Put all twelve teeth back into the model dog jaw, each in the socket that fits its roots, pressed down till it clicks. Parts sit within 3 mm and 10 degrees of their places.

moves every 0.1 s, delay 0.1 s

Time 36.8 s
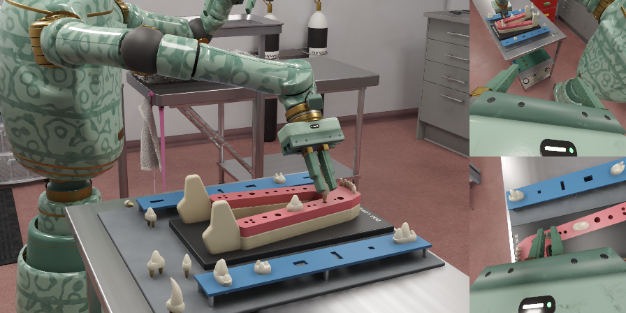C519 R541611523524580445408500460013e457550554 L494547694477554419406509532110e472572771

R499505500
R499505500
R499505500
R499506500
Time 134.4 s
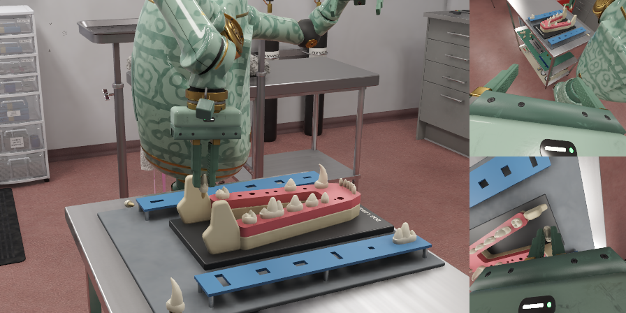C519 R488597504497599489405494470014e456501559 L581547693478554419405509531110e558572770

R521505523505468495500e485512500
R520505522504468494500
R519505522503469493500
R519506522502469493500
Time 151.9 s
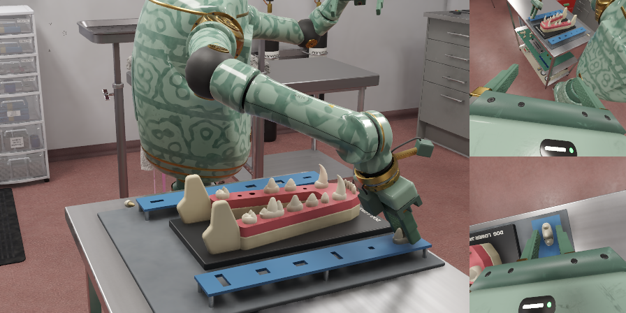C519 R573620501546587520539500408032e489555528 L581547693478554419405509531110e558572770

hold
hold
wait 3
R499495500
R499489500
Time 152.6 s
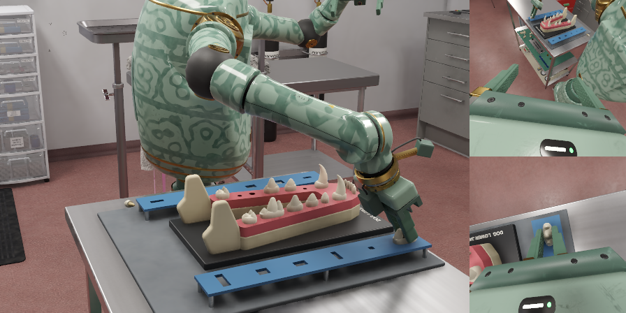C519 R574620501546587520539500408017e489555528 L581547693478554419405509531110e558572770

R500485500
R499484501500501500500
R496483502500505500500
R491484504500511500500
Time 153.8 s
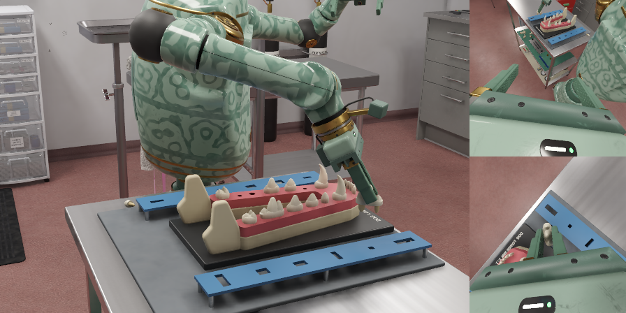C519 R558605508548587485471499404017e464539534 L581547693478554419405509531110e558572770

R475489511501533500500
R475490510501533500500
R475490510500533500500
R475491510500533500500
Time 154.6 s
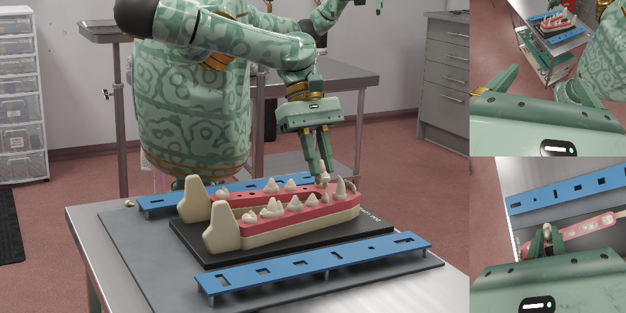C519 R537597518517586452406500467017e458530538 L581547693478554419405509531110e558572770

R475499510501532500500
R475499510501533500500
R474500510501533501500
R474501511501532501500e508503497
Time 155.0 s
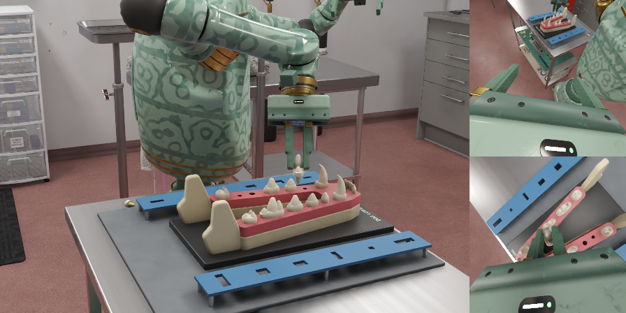C519 R527597522494586450401501512017e461528538 L581547693478554419405509531110e558572770

R475501511501532501500e505504497
R475500511501533501500e503503498
R474501511501533501500e500502499
R475503512500532500500
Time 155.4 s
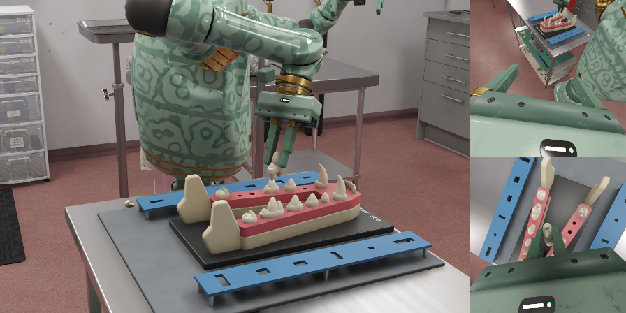C519 R516597527472586458417500556017e463529537 L581547693478554419405509531110e558572770

R476511511500530500500
R478518510501527500500
R484520507501521500500
R489516505500514500500
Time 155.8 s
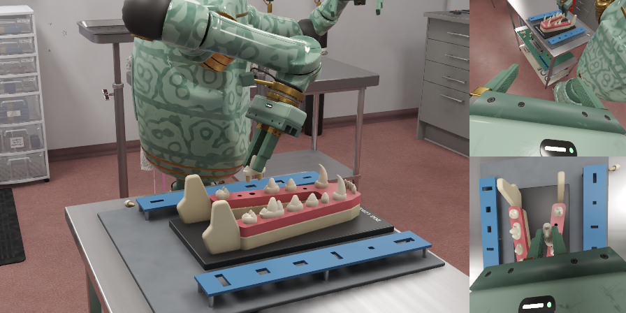C519 R506601531457587474448501586017e461531536 L581547693478554419405509531110e558572770

R494509503500507500500
hold
hold
hold
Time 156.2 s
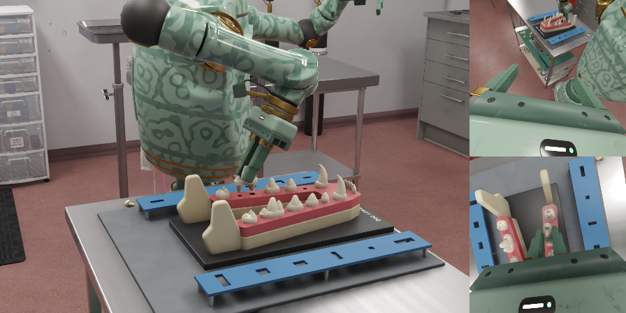C519 R503606533454587480460500592017e461533536 L581547693478554419405509531110e558572770

R500501501
R501503502500499500500
R501504503500498500500
R500505502
R500505501
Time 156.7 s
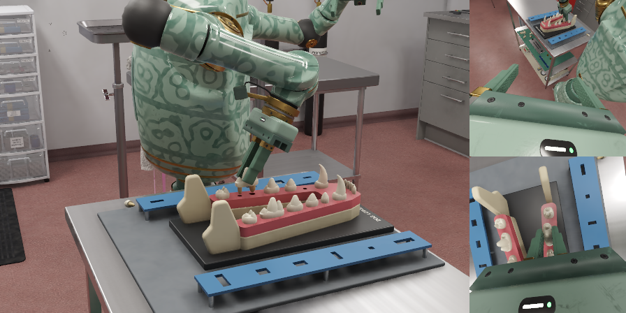C519 R504607533455587479459500591017e462534536 L581547693478554419405509531110e558572770

R500505500
R500505500
R500506500
R500506500
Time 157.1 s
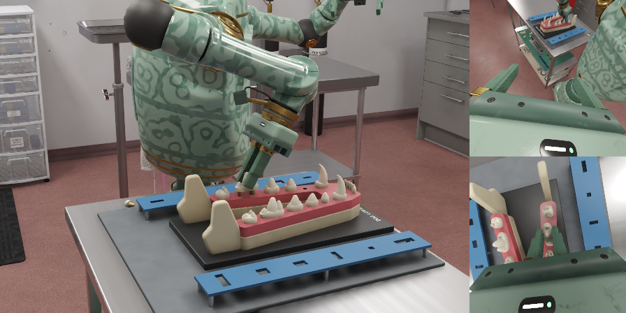C519 R504610533454587479459500591017e462535535 L581547693478554419405509531110e558572770

R500505500
R500505500
R500505500
R500506501
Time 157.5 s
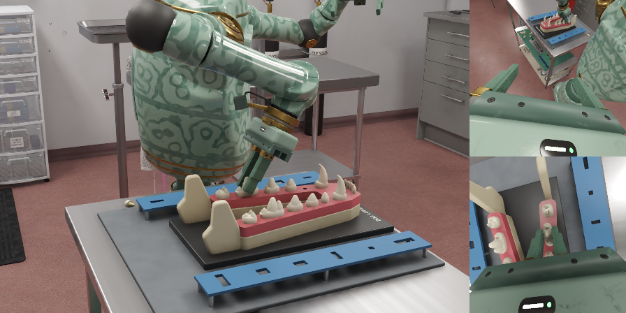C519 R504612533454586479459500591017e463536535 L581547693478554419405509531110e558572770

R500509500
R500511500
R500500500
hold
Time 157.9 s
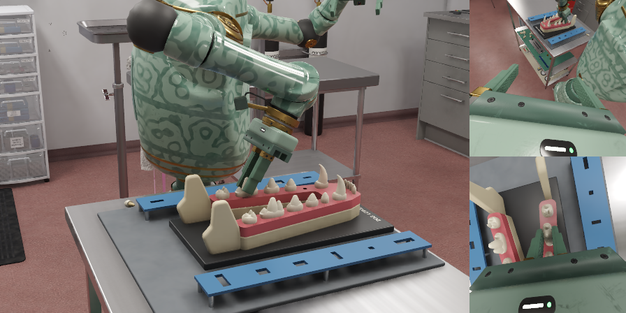C519 R504612533454586478459501591017e464536534 L581547694478554419405509531110e558572770

hold
hold
R500500500500500500500
hold
hold
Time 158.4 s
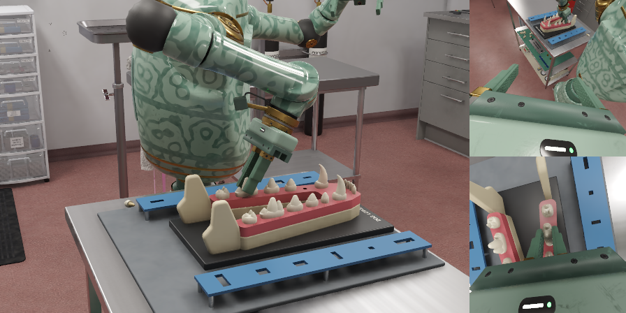C519 R504612533454586479459500591017e463536534 L581547693478554419405509531110e558572770

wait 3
R500499501
R500499501501500500510
hold
hold
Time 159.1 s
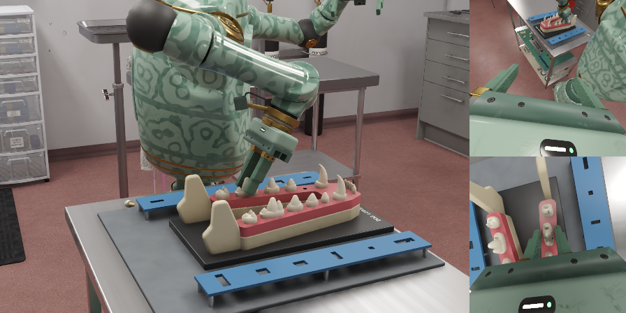C519 R504612533454586480459500591027e463536534 L581547693478554419405509531110e558572770

hold
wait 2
R500498500
R498489499
R495480496500500500503
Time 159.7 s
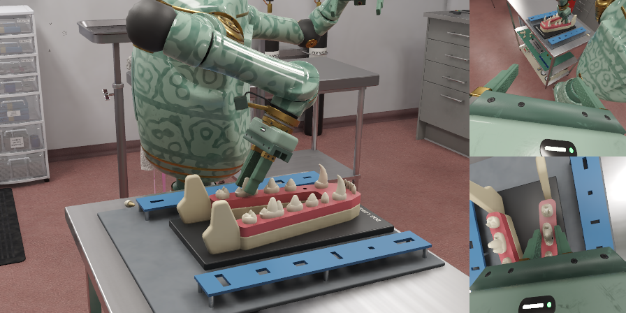C519 R504611533454587480459500591027e463535535 L581547693478554419405509531110e558572770

R484476486
R471478475
R459480466
R452482462e461483531
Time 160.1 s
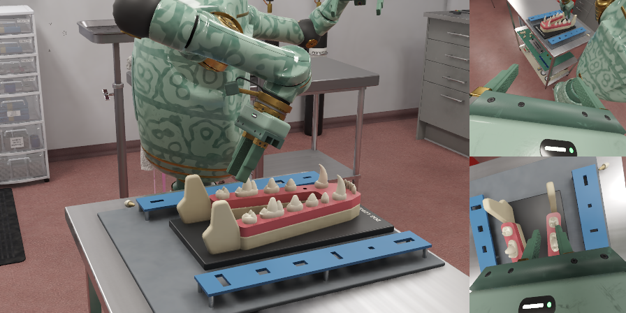C519 R498603528454587480459500591030e455529540 L581547693478554419405509531110e558572770

R449490460500499500500e465490529
R447498460500498500500e470496526
R446504460500497500500e474501522
R446507461500496499500
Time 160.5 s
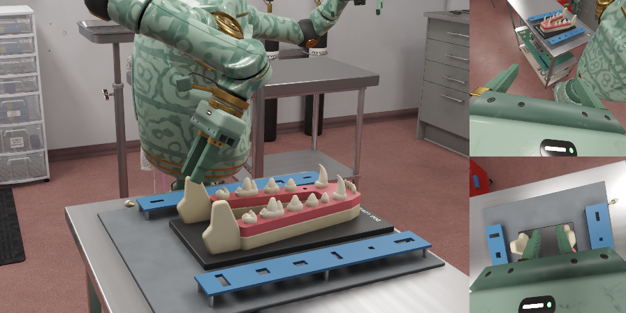C519 R477598512455587479457500590030e441524552 L581547693478554419405509531110e558572770

R445508461500495499500
R447509464500493499500e488502513
R456508473501493499500e509475507
R467505481501494499500e520465502
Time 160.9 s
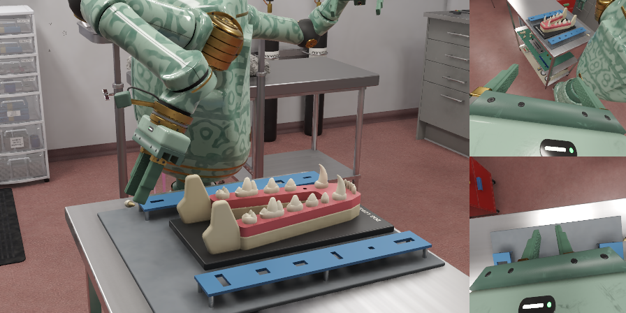C519 R454600496458588477451500587030e433526559 L581547693478554419405509531110e558572770

R474503485500494499500e515476500
R476504486500494498500e503494501
R471506484501491497500e499501501
R459509479503484496500e495506501
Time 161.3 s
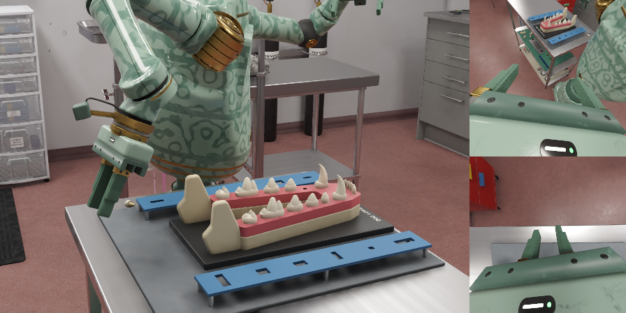C519 R442602488462589474443500582030e438517559 L581547693478554419405509531110e558572770

R452510477504477495500e490513501
R454510482505472495500e486518502
R462510489505469495500e485521502
R471509495506468495500e486522502
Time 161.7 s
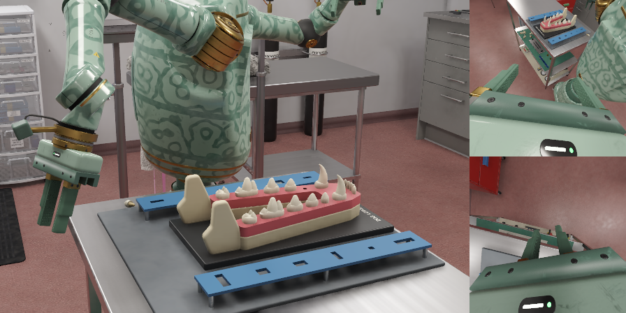C519 R424606480476593470422500562030e435522560 L581547693478554419405509531110e558572770

R479508500507469496500e488523501
R485507504508468498500e490523500
R489506507508468499500
R491506510508468499500
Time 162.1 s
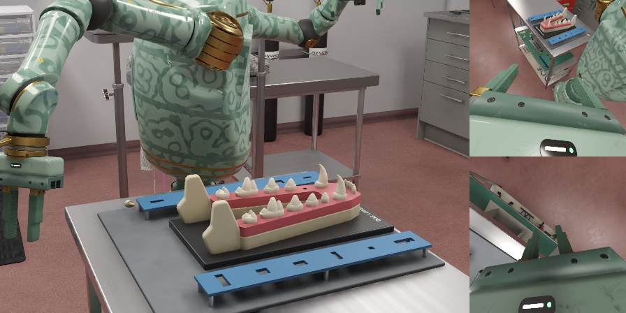C519 R414609480494596473402500522030e430531560 L581547693478554419405509531110e558572770

R494505511508468500500
R496505513508468501500
R498504514508468502500
R499504516507469502500
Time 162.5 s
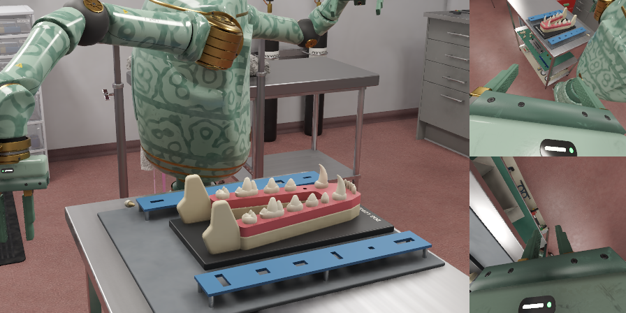C519 R411612484504599485403500476030e429537559 L581547693478554419405509531110e558572770

R501504517507469503500
R502504518507469504500
R503503518507468505500
R503503519506468505500
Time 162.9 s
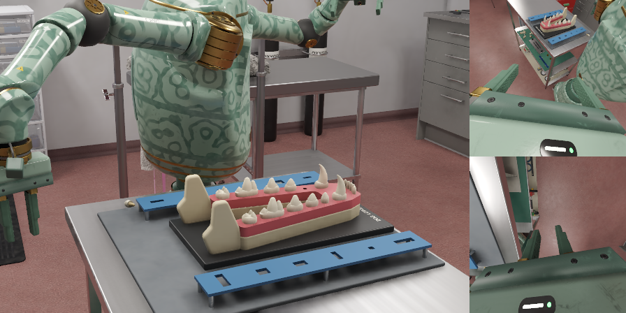C519 R412614491503600497423500436030e429537558 L581547693478554419405509531110e558572770

R504503520505469506500
R505503521504469506500e505477505
R506503521503469506500e513469502
R507502521502469507500e518465500
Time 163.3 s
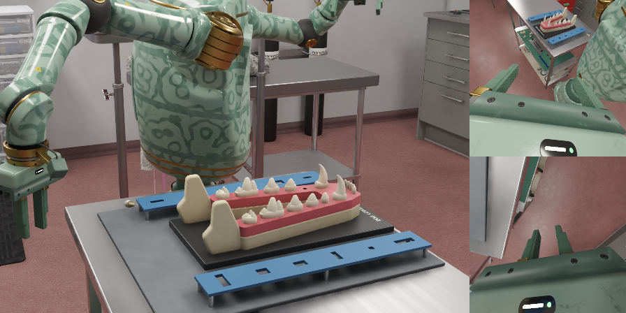C519 R413615499493600504459500409030e430530561 L581547693478554419405509531110e558572770

R507502521501470507500e520466500
R507502522500470507500e522467499
R508502522500470507500e524470499
R509502522499470506500e525473499
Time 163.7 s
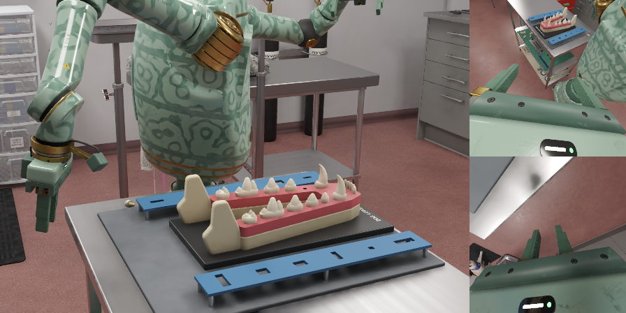C519 R417617507480598499504500400030e438516560 L581547693478554419405509531110e558572770

R510502522498469506500e526476499
R510501521496469506500e533478494
R510501521495470506500e545483484
R511501521495470505500e562493469
